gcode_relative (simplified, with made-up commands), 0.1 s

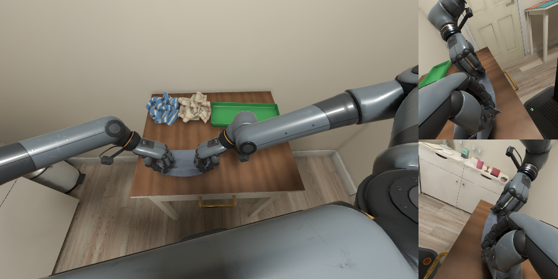R 367 -62 867, -22 11 -97, 29 96 4, 0, tips 17 43 121, 24 57 124, 6 56 123, -13 54 121. L 399 97 868, -26 -2 -97, 8 100 -5, 0, tips 18 -43 120, 25 -58 123, 6 -58 123, -13 -57 121. Base. Head -13 56. Camera 119 -16 1438, 54 -12 -83, -22 -98 0

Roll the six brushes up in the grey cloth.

T1 G91 G1 X4.5 Y-1.1 Z2.6 A0.7 B1.9 C-1.2 S0.3
T2 G91 G1 X5.0 Y-0.9 Z2.6 A-0.1 B1.9 C1.1 S0.0
